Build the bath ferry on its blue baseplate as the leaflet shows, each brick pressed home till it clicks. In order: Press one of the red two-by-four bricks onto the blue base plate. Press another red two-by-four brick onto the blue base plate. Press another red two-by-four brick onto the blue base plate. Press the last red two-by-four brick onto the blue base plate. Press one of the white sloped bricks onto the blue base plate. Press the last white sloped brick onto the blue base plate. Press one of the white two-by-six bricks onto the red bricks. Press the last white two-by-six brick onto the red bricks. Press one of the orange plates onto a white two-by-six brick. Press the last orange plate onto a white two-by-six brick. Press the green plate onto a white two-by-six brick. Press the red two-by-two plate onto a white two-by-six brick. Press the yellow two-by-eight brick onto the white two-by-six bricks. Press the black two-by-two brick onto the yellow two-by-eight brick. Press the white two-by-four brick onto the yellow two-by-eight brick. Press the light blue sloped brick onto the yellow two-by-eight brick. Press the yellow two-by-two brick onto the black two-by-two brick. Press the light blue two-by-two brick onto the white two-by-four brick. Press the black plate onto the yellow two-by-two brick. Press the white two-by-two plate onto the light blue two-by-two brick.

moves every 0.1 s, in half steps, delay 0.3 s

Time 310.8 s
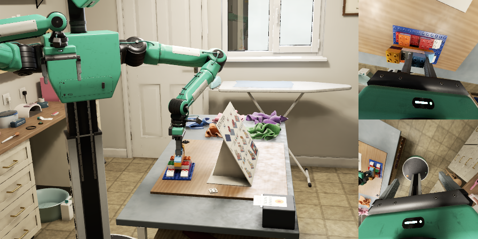C515 R389563635500600501408500462110e301520608 L495660700498600500487500401031e540565770

L498498502500500500509
hold
hold
L498498500500500498500
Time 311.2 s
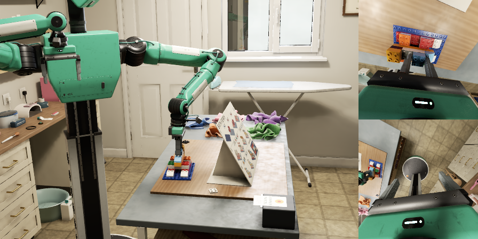C515 R389563635500600501408500462110e301520608 L495660700498600500487500401041e540565770

L498492500
L498484500500500496500
hold
hold
L496498502
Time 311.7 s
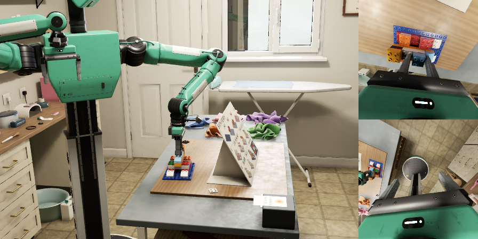C515 R389563635500600501408500462110e301520608 L494660700499600500487500401040e540565770

hold
L498498502500500500481
hold
hold
hold
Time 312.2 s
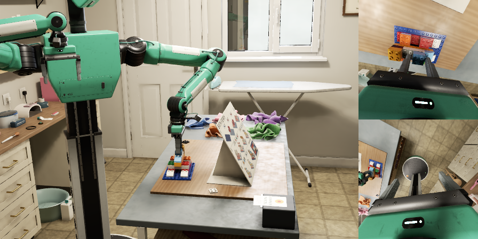C515 R389563635500600501408500462110e301520608 L494658700500600500487500401040e540564770

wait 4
L496500500
L494502501500500502500
L492502501
L492504501
L490504499
hold
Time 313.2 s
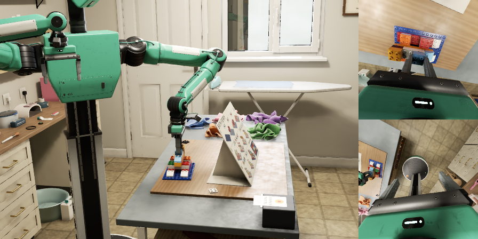C515 R389563635500600501408500462110e301520608 L495658700500600500487500401031e540564770

L488504499
L490508499
L490518501
L492526501
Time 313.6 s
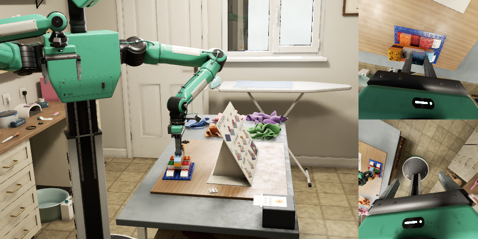C515 R389563635500600501408500462110e301520608 L494658700500600500487500401031e541565769

L494528503
L496526502
L498508502
L498494502
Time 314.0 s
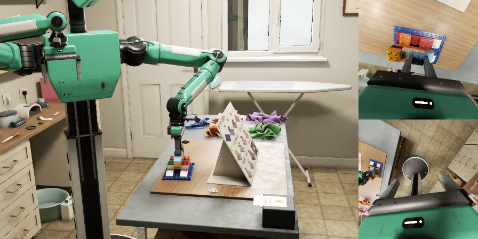C515 R389563635500600501408500462110e301520608 L494660700500600500487500401031e541566769

L498490502
hold
hold
hold
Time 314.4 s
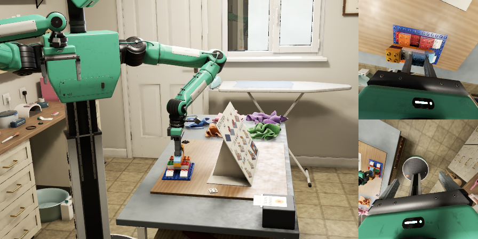C515 R389563635500600501408500462110e300520608 L493661700499600500487500401031e540566769

hold
L498498500500500500511
hold
hold
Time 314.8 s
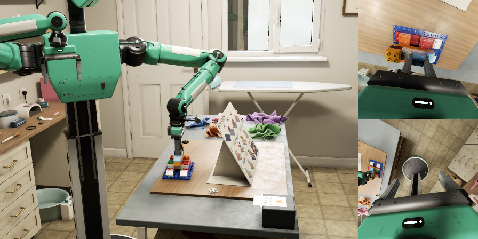C515 R389563635500600501408500462110e301520608 L493660700499600500487500401030e540566769

L498498502
L498496502
L498484502
L498468504500502500500
L499454516500510500500
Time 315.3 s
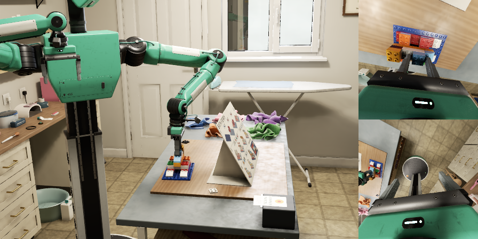C515 R389563635500600501408500462110e301520608 L494660700499600500487500401041e540566769

L499450536500522500500
L502464572500538500500
L507484604500550500500
L509500622500560500500
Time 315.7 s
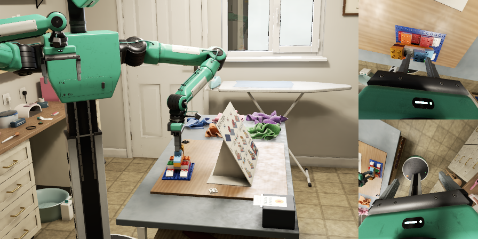C515 R389563635500600501408500462110e301520608 L494654701499600500484500401041e540562772

L507510626500566500500
L507516620500568500500
L506516614498568500500
L506516610498570500500e467432537
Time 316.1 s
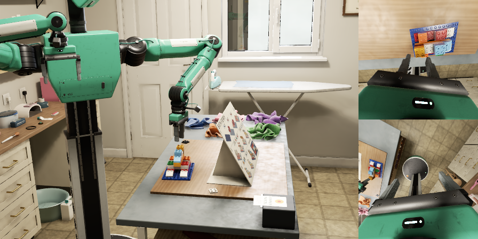C515 R389563635500600501408500462110e301520608 L495650720499600500451500413041e536548789

L506516610500570498500
L506516608500568498500
L506516610500568500500
L508516612500568500500e484460503
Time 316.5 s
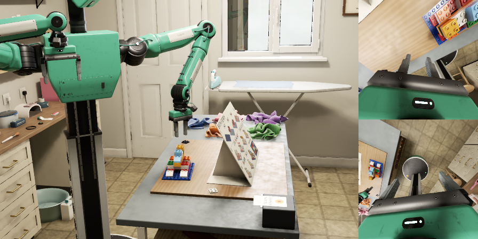C515 R389563635500600501408500462110e301520608 L497654745499600500415499448041e528531799

L508516614500568500500e484470505
L506520618500568500500e487482509
L507524622500566500500e493496509
L506534616500562500500e499516510
